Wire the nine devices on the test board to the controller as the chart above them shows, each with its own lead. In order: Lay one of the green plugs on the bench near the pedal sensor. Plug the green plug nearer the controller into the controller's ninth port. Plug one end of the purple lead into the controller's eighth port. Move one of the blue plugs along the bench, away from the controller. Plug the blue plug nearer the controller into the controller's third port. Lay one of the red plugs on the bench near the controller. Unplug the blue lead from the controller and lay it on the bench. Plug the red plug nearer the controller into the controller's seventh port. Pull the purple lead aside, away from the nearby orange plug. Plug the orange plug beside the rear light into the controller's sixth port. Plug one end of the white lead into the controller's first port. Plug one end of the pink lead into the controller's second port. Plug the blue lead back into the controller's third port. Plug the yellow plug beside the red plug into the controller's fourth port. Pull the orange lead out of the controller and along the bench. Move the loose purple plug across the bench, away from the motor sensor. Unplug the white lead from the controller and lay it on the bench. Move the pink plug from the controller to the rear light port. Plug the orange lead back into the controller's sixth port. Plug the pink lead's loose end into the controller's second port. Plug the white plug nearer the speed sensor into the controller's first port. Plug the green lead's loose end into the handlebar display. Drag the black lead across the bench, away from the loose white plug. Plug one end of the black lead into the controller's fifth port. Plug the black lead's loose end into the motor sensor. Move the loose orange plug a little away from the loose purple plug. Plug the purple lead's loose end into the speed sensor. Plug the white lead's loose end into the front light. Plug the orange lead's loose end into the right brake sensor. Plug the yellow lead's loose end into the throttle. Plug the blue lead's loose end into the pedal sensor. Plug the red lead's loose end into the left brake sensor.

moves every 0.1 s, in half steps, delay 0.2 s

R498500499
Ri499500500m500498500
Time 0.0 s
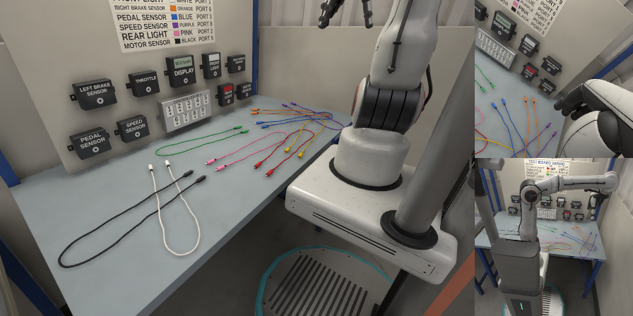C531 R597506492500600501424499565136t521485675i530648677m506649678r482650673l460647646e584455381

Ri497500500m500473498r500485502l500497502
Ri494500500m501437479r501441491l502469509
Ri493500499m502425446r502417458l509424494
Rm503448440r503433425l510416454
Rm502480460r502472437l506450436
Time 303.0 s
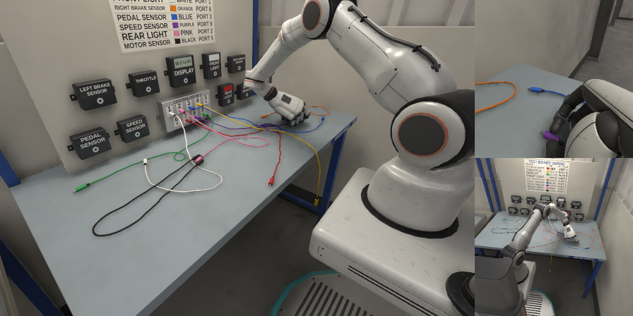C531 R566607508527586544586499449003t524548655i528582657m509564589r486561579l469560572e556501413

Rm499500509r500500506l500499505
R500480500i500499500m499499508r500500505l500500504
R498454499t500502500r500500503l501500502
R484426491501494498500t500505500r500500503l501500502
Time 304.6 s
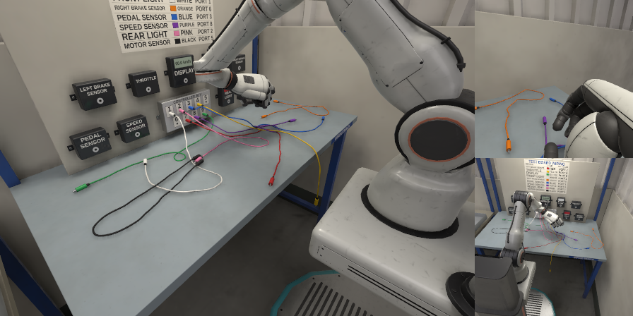C531 R518576486518579558597476503011t524543655i525590657m509562606r486557594l470556585e541483385

R392490450502466487500
R391490452501466486500
R394490451500468487500
R390490451501466488500
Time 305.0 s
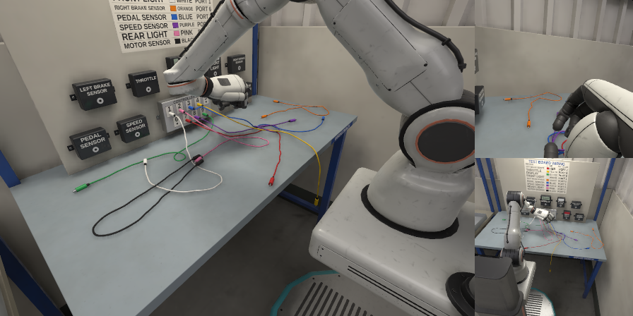C531 R493574475511577563590465527011t524543655i525590657m509562606r486557594l470556585e533484376

R390494453502464487500
R392496457502464487500
R390498461501464486500
R396506473500466487500
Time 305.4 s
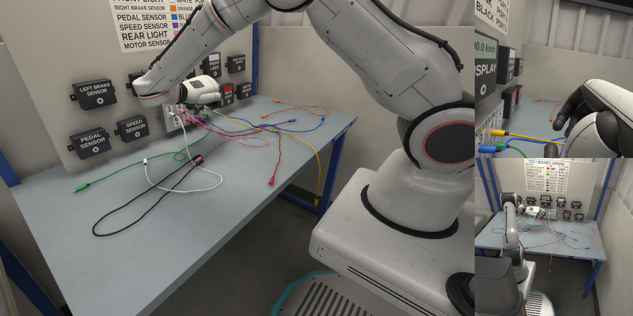C531 R468572464504576565576455547011t524543655i525590657m509562606r486557594l470556585e526488369

R409516492500470490500
R437524511501480496500
R469524525
R491516523
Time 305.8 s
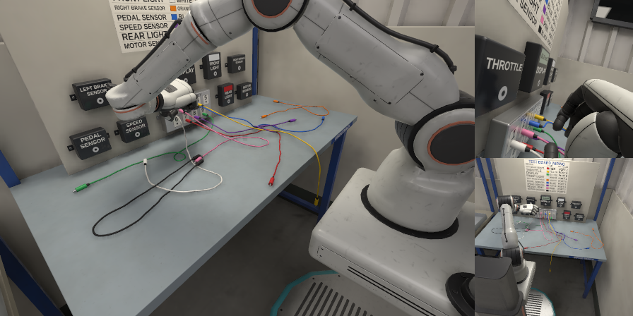C531 R444574458497575566557448563011t524543655i525590657m509562606r486557594l470556585e518495365

R502504511
hold
hold
hold
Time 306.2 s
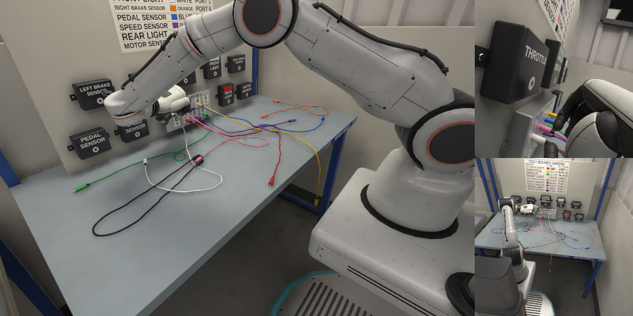C531 R440577462495575566555447565011t524543655i525590657m509562606r486557594l470556585e516500367

hold
hold
R505498504
hold
hold
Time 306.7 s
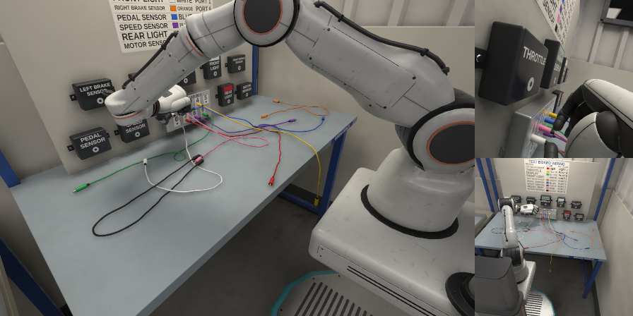C531 R440577462494575566555447565011t524543655i525590657m509562606r486557594l470556585e516500367

hold
R500508510
R496518519
R496520522
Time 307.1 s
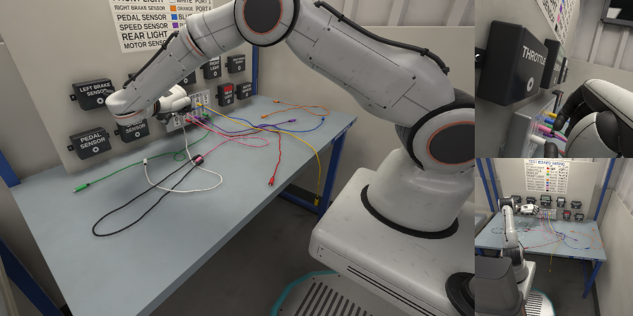C531 R440577462494575566555447565011t524543655i525590657m509562606r486557594l470556585e516500367

R497514518
R499510514
R500510510
R500502507
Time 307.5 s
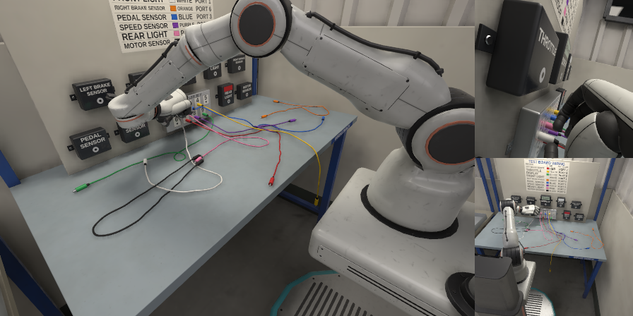C531 R439582467495575566555447565011t524543655i525590657m509562606r486557594l470556585e514505370

hold
hold
Rt500503500i500497500
Rt500506500i501495500
Ri501494500
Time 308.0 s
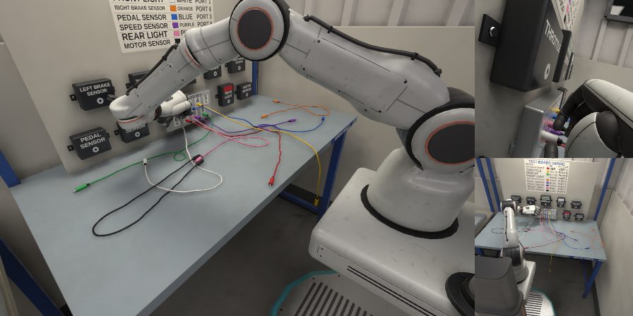C531 R438583468494575566555447565011t524543655i525590657m509562606r486557594l470556585e514506370

Ri501494500
Rt500497500i500494500
R504498501t500497499i500494499
Ri500494499
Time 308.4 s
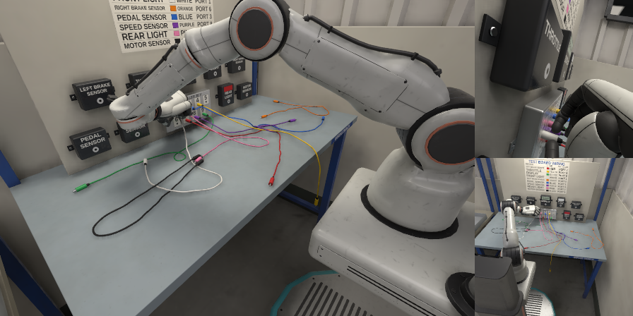C531 R438583468494575566555447565003t524548655i526583657m509562605r486557594l470556585e514506370

Ri501494500
Rt500502500i500499500
Rt501507498i501496497m500500499r500500499l500500498
Rt501514495i502490493m500500496r500500496l501500496
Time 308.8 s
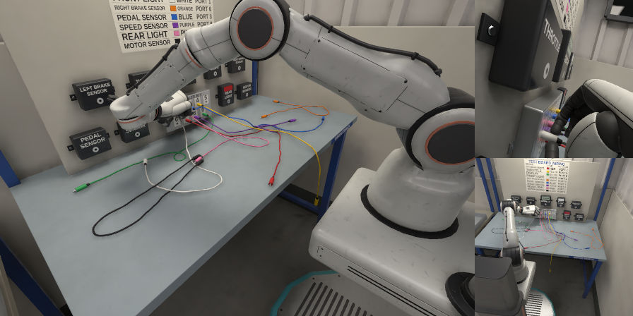C531 R438583468494575566555447565003t524545654i526577658m509562605r486557594l470556585e514506370

Rt502519491i503483489m500500495r500500496
Rt502519491i503483489m500500495r500500496l501501496
Rt502519492i502481489m500500495r500500496l501501496
Rt502518492m500500496r500500496
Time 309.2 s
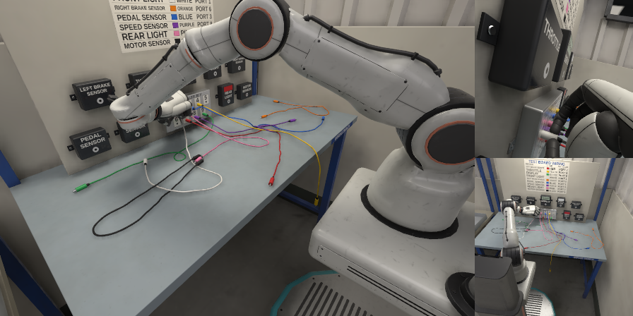C531 R438583468494575566555447565000t525550653i529577656m509562601r486557590l470556581e514506370

Ri501481489m500500496r500501496l500501497
Rm500500496r500501496l500501497
Rm500500496r499501496l500501497
R504500498m500500496r499501497l500501497
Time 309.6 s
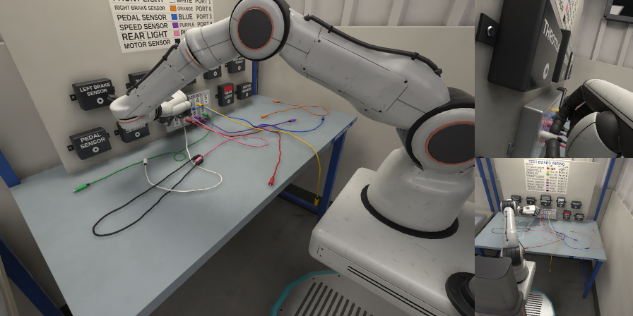C531 R438583468494575566555447565000t524550654i527577656m509562595r486557585l470557576e514506370

R506500495t503514494i503485492m500501496r499501497l500501497
R510498493i503485491r500502498l500501498
R514498491t502516492i502483489m500502498
R517498487t501518491i500481488r500502499
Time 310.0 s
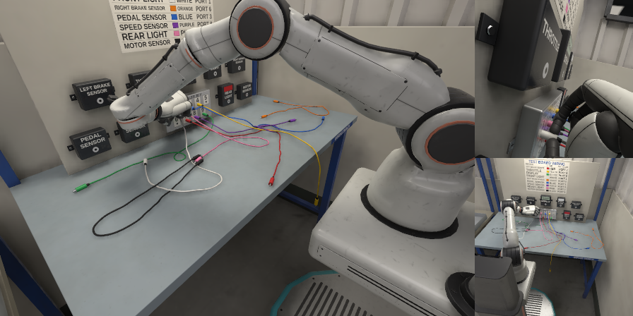C531 R439583468494575566555447565000t526550654i529577657m509563590r486558580l469559573e514505370

R520498483m500501500r499502499
R524496481t502519491i504479488
R525496483t502515493i503483490
R518498489t502511495i503487493m500500499r500502498l500501499
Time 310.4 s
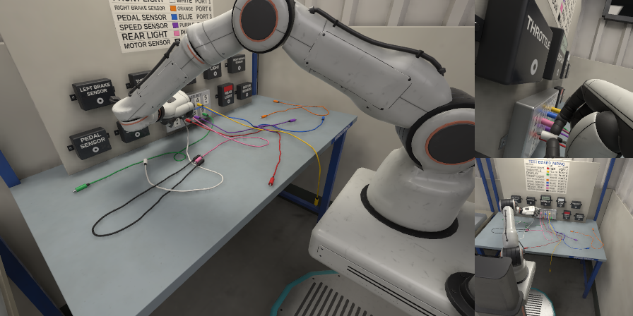C531 R442583465494575566555447565000t524551654i526577657m509564589r486561579l469559572e515502369

Rt502510496i501489494r500501499
Rt502509496
Rl501499501
Ri502490494m500500501
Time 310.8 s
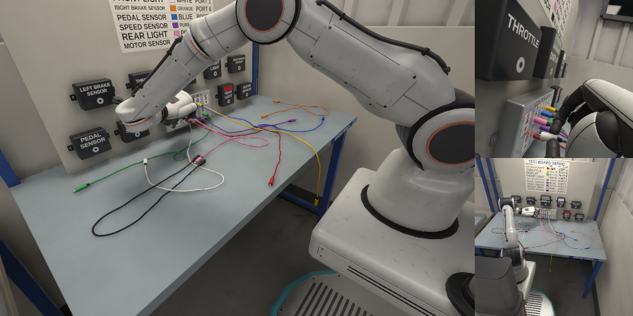C531 R444583463494575566555447565000t524550654i527577657m509564588r486562578l468560571e517499368

Rt502510496
R504498498
R511496486
R518492469499498502500
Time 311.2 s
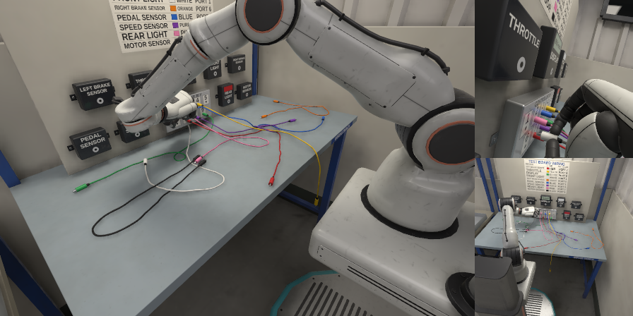C531 R444583463494575566555447565000t524550654i526577657m509564588r486562579l469560572e517499368

R513490442493488502500t502511496i502489494
R501492421486478505500t503513495i503487493
R486498408480472507500t503515493i503485491
R470504403476468509500t503517492i503483490
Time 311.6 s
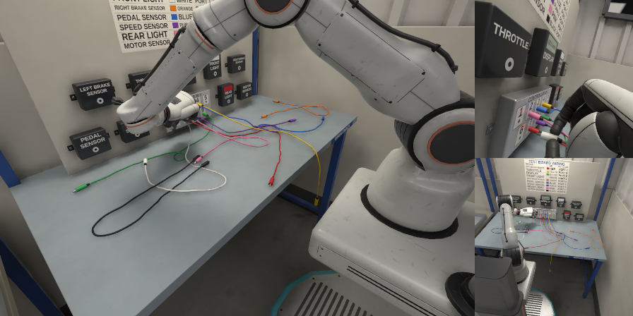C531 R446582453489577563551450570000t524550654i526577657m509564589r486562579l469560572e520493364

R461506404474468508500t503518492i503482489
R457506403474468508500t503520490i504480487
R454508404476466509500t504520490
R453512403476466509500
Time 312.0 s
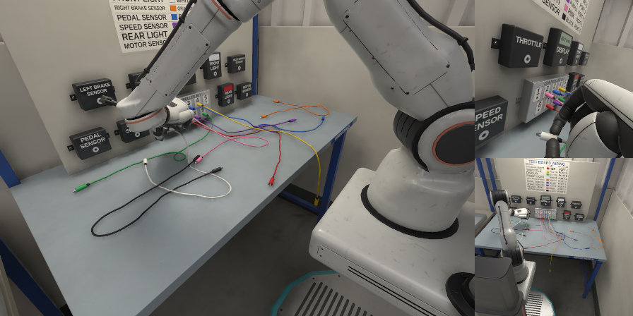C531 R437583431471584545535466587000t524550654i527577657m509564589r486562579l469560572e528481356

R453514408474468508500
R452518407474466508500
R454524411476466509500
R456534418476468509500
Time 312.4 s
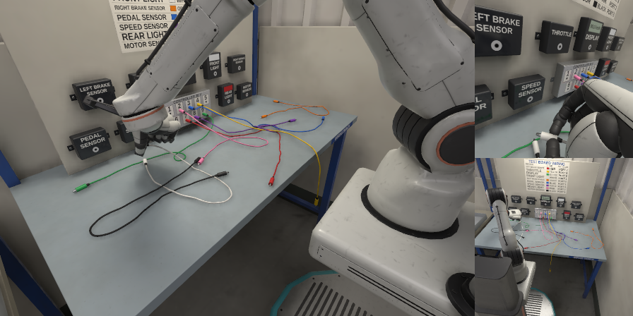C531 R426587409457588521514483598000t524550654i527576657m509564589r486562579l469560572e533475351

R463550435480474507500
R478562459486482505500
R491558478492490504500
R499542494
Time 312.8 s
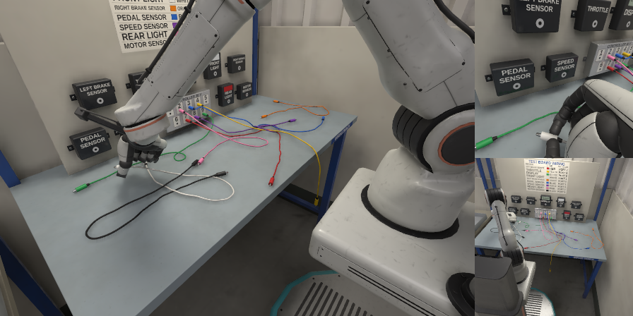C531 R416597392450587499495498600000t524550654i527576657m509564589r486562579l469560572e533476349

R502528501
R502516504t504518492i503482489
R502510501t503514494i502486492m500500499l500500499
R502506501t503510496i501490494r500501499l500501499
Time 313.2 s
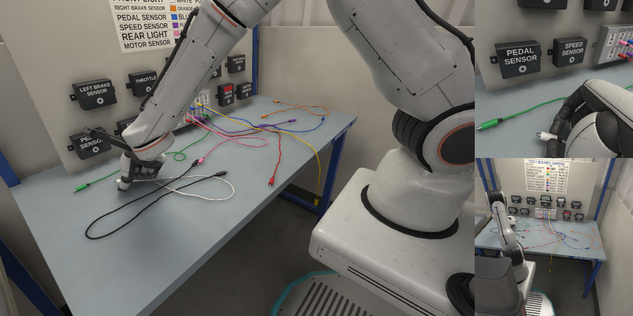C531 R415606390449586496492500600000t524550654i527577657m509564589r486562579l469560572e528480350

Rt503509496i502490495
Rl501500501
Rm500500501r500499501
hold
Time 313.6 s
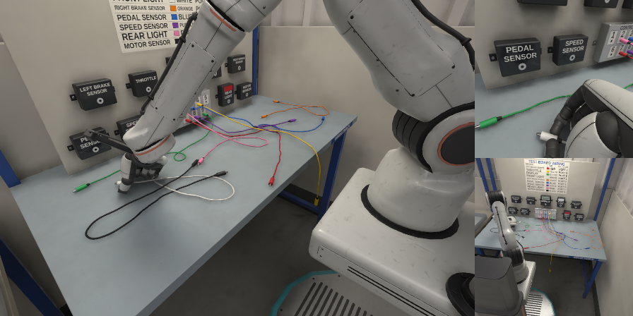C531 R415607390449586496492500600000t525550654i527577658m509564588r486562578l468560571e527481350

hold
R503498500
hold
Rt501506498i500494497
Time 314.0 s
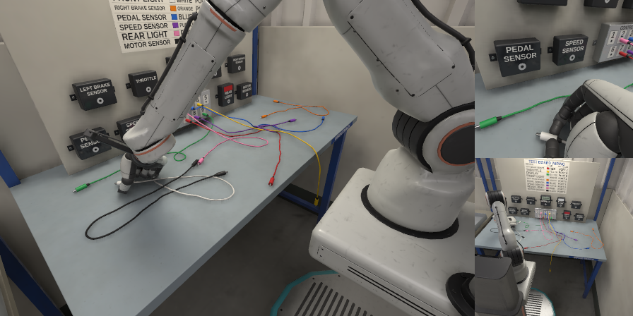C531 R415607390449586496492500600000t525550654i527577658m509564589r486561579l468560572e527481350

Rt500501500i500499500
Rt500499500i500501500
Rt500499500i500502500
Rt500498499
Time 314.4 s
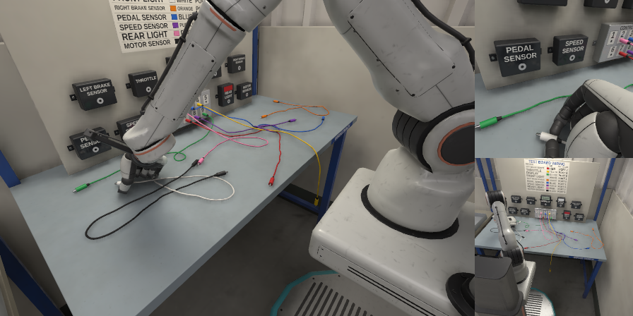C531 R415607390449586496492500600001t524549655i527577658m509564589r486561579l468560572e527481350

Rt500498500i500502500
Rt500492501i499511499m500499505r500498503l501498503
Rt500489502i498515499m500498510r500499505l500499505
Rt500489502i498512499m500497511r500496506l500499506
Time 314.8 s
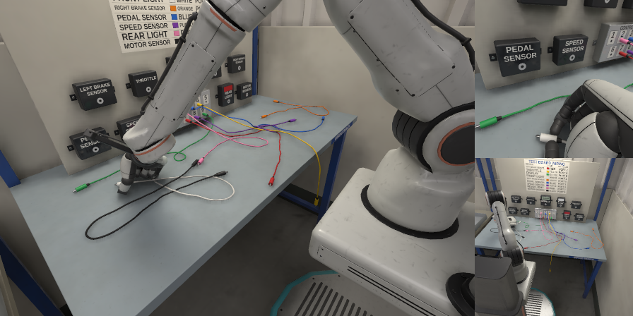C531 R415607390449586496492500600004t524546654i527580657m509564589r486561579l469560572e527481350

Ri499503500m500500508r500498508l500499505
R504492498t499496499i500498500m500500506r500500506l501500504
R507472498m500500504r500501505l501500502
R511444498503502500500t499502499r500500503l500500502
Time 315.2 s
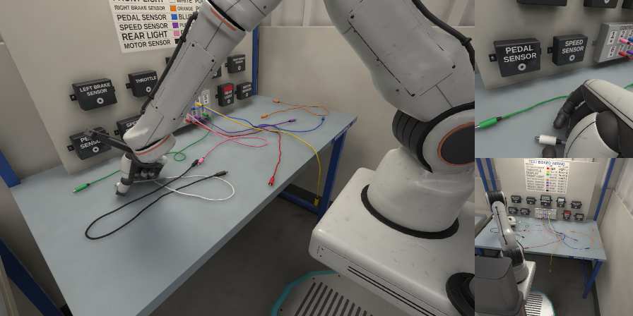C531 R415607390449586496492500600020t525536656i525593657m509562602r486557588l468558579e527481350

R521416508506506499500t500505500m500500501l500499502
R530406527510514497500t500507500i500498500r500499502l501498504
R538416553515522494500t500506500
R542436574519528491500i500499500
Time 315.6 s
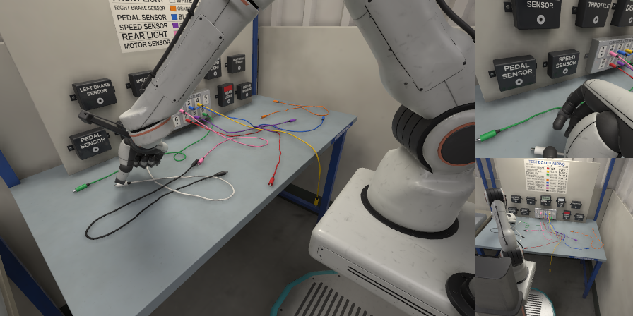C531 R419593391449586500495497600016t524538655i525591657m509561605r486558592l469557582e533475349

R545452588520530490500t500501499i500497499l501500500
R544462595522532491500t500499500i499500500
R543468599522532491500t501500500i500499500
R543474599522530491500t500501500i500501500
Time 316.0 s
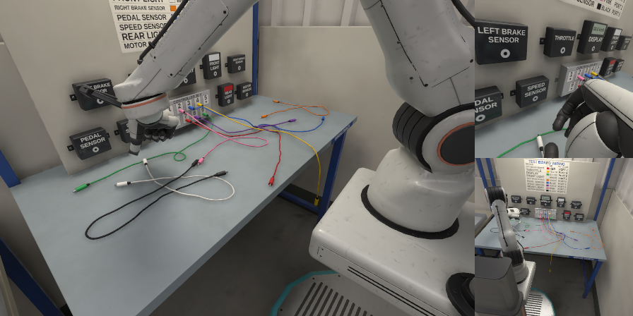C531 R428580409457588521515484598011t524543654i525589656m509561605r486557594l470556585e539471350

R543478599523530492500t500501500m500500501
R544478602523532492500
R541482603523532492500
R540486607523532492500
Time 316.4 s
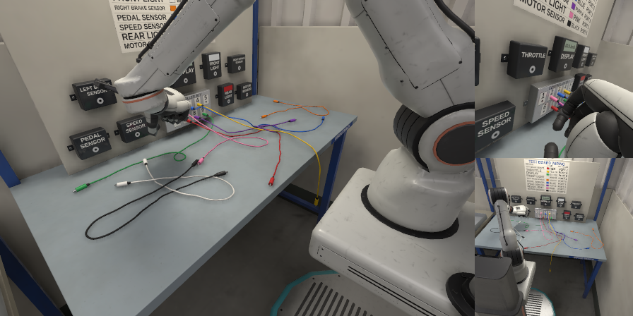C531 R438575431470585542534468588011t524543654i525590656m509561605r486557594l470556585e535475354

R537492607523530492500
R531498603520528493500
R520512594518522493500
R507522578512514497500
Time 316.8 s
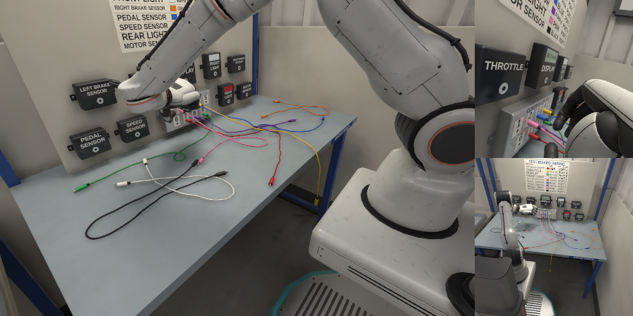C531 R447572455487579560550453573011t524543654i525590656m509561606r486557594l470556585e528483362

R500524554
R496518532504502501500
R499508514
hold
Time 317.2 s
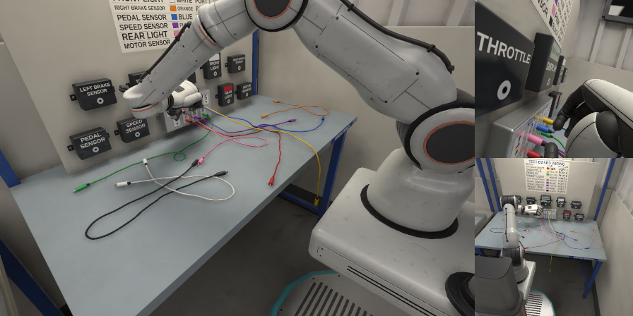C531 R448577470494576565554448566011t524543654i525590656m509561606r486557594l470556585e521494370

hold
hold
hold
hold
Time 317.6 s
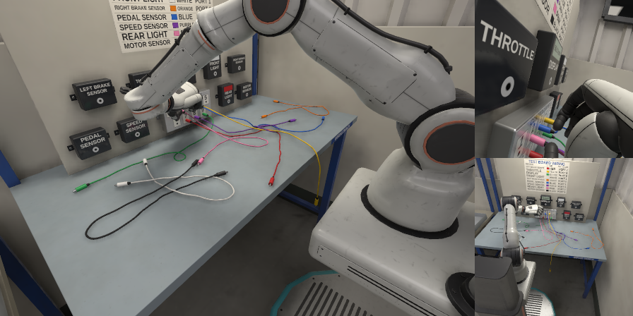C531 R448577471494575566555447565011t524543654i525590656m509561606r486557594l470556585e520496371

hold
R501498498
hold
hold
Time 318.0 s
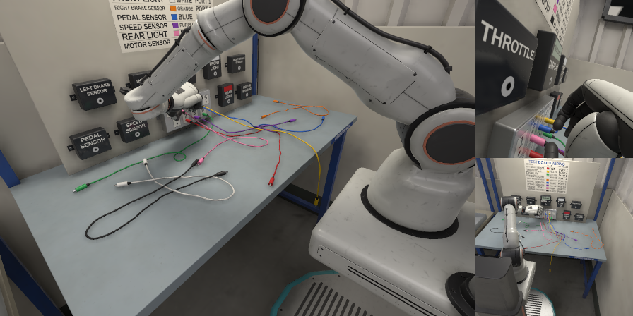C531 R448577471494575566555447565011t524543654i525590656m509561606r486557594l470556585e520496371

hold
hold
hold
hold
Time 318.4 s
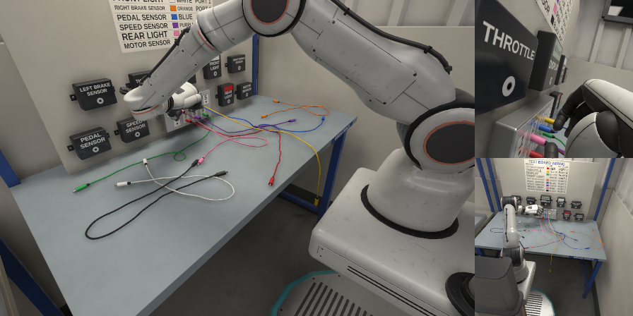C531 R448577471494575566555447565011t524543654i525590656m509561606r486557594l470556585e520496371

hold
hold
hold
hold
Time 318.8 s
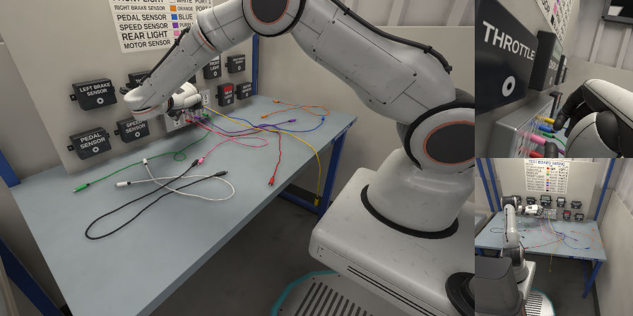C531 R448577471494575566555447565011t524543654i525590656m509561606r486557594l470556585e520496371

hold
hold
hold
hold
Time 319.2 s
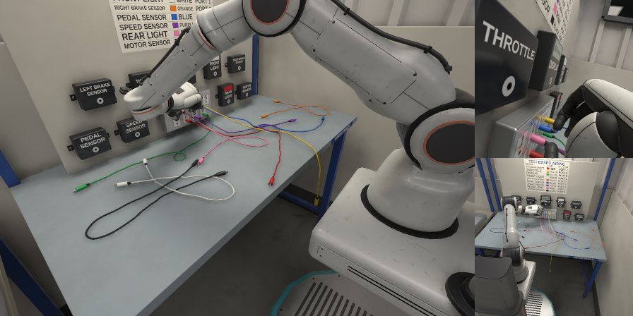C531 R448577471494575566555447565011t524543654i525590656m509561606r486557594l470556585e520496371

hold
hold
hold
hold
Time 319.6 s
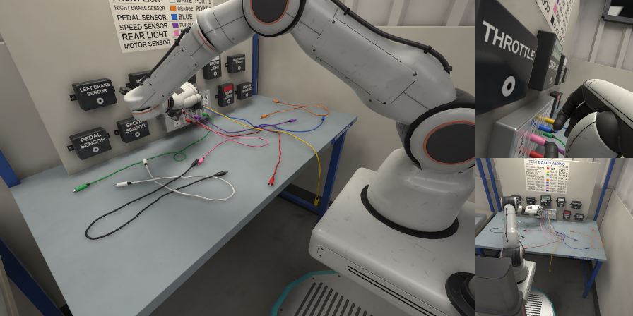C531 R448577471494575566555447565011t524543654i525590656m509561606r486557594l470556585e520496371

R499508512
R496516522
R497520525
R499514519
